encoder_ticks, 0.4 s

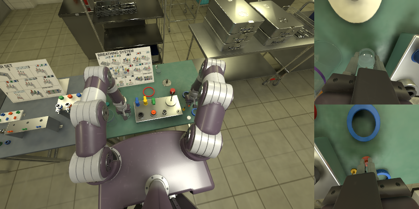R joints 26 58 33 76 0 12 -25, 411 -359 21, 1 0 -100, -1 -100 0, 11. L joints -7 66 14 96 -4 3 10, 419 148 20, 1 0 -100, -2 -100 0, 45. Torso joints 852. Base. Camera 7 -14 889, 46 -9 -88, -20 -98 0
2342,2709,2422,2918,2048,2182,1759,11,1974,2798,2212,3145,1999,2078,2161,45,852,0,0,2048

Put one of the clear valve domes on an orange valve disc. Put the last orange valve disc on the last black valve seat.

2324,2610,2436,2998,2047,2187,1769,0,1979,2717,2210,3208,2016,2099,2144,36,852,0,0,2048
